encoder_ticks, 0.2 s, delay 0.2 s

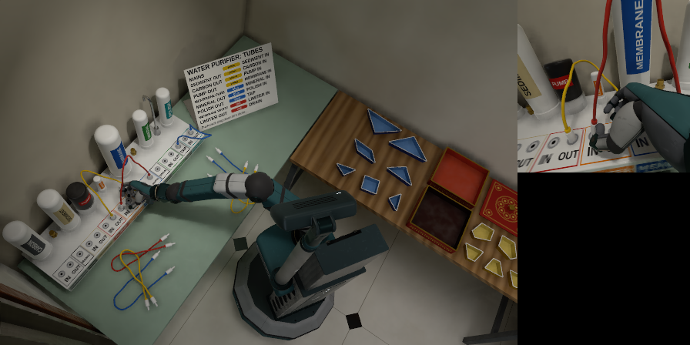R joints -57 39 92 -15 63, 434 644 88, -13 79 -60, 98 20 5, 14, tips 17 27 107, 17 67 108, 6 44 74. Torso joints 480. Base. Camera -260 534 1580, 38 -26 -89, -37 -92 11
1400,2497,3092,1883,2767,14,17,27,107,17,67,108,6,44,74,480,0,0,2048

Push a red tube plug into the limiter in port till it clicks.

1394,2518,3090,1838,2759,14,17,26,107,17,66,107,6,43,74,480,0,0,2048
